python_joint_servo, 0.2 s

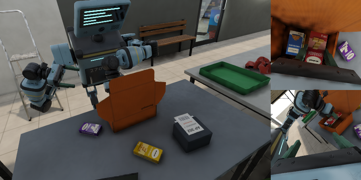R joints 52 38 24 140 -73 85 10, 379 -217 208, 33 90 -28, 83 -42 -37, 110. L joints 134 4 -91 81 -102 86 76, 590 -47 104, 38 -1 -93, -2 -100 0, 54. Torso joints 294. Base. Camera 1186 -231 572, -76 35 -54, 45 89 -6
right.servo_j([0.901, 0.656, 0.420, 2.441, -1.267, 1.487, 0.171])
right.gripper.move(0.110)
left.servo_j([2.339, 0.074, -1.589, 1.411, -1.776, 1.495, 1.326])
left.gripper.move(0.054)
torso.move(0.294)
base.move(0.000, 0.000, 0.000)

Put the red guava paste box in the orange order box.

left.servo_j([2.334, 0.075, -1.592, 1.412, -1.780, 1.491, 1.327])
left.gripper.move(0.051)
